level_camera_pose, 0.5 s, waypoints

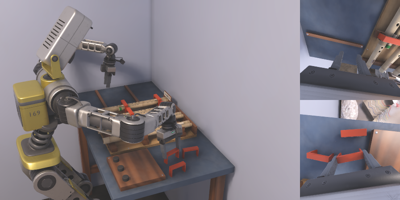R 95 922 1291, 11 99 -13, -76 0 -65, 74. L -251 841 1854, -16 98 -6, 37 0 -93, 40. Base. Camera 988, 0 45 89, 100 0 0
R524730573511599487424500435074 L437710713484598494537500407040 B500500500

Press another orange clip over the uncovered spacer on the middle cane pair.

R525715595516599493458500409062 L437710714
